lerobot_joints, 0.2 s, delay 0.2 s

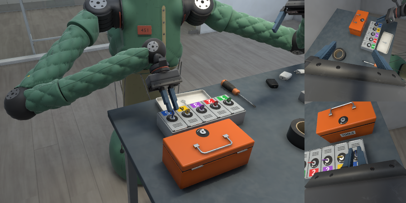R joints 64 38 -64 137 -147 97 69, 654 -47 105, 73 15 -66, 20 -98 0, 13. L joints 45 65 -6 125 -78 84 -21, 621 356 332, 45 -62 -65, -88 -41 -23, 110. Torso joints 513. Camera 1327 -270 606, -81 18 -56, 22 98 1
{"right_j1.pos": 63.6, "right_j2.pos": 38.3, "right_j3.pos": -64.5, "right_j4.pos": 136.7, "right_j5.pos": -146.9, "right_j6.pos": 96.6, "right_j7.pos": 68.5, "right_grip.pos": 12, "left_j1.pos": 44.7, "left_j2.pos": 65.0, "left_j3.pos": -6.1, "left_j4.pos": 124.8, "left_j5.pos": -78.2, "left_j6.pos": 83.8, "left_j7.pos": -20.5, "left_grip.pos": 100, "t1.pos": 512.6}

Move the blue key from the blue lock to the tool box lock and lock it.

{"right_j1.pos": 62.9, "right_j2.pos": 38.4, "right_j3.pos": -65.0, "right_j4.pos": 136.7, "right_j5.pos": -148.0, "right_j6.pos": 96.3, "right_j7.pos": 68.7, "right_grip.pos": 12, "left_j1.pos": 44.7, "left_j2.pos": 65.0, "left_j3.pos": -6.1, "left_j4.pos": 124.8, "left_j5.pos": -78.3, "left_j6.pos": 83.8, "left_j7.pos": -20.5, "left_grip.pos": 100, "t1.pos": 512.7}
